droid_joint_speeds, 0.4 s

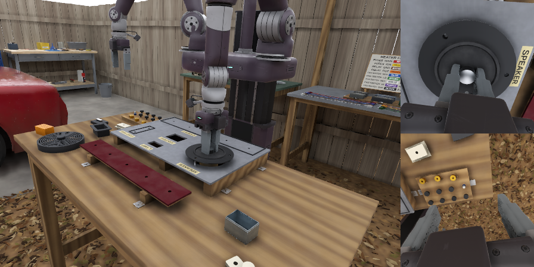R joints 60 12 37 96 0 34 -60, 240 -500 267, 0 0 -100, 0 -100 0, 94. L joints -4 29 56 94 64 0 23, 339 167 87, 1 0 -100, 99 -13 1, 25. Torso joints 890. Base. Camera 913 643 413, -69 -63 -35, -68 73 5

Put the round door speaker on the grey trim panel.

[0.00, 0.00, 0.00, 0.00, 0.00, 0.00, 0.00, 0.00, 0.00, 0.06, 0.14, -0.20, 0.00, 0.00, 0.00, 0.84, 0.000, 0.000, 0.000, 0.000]
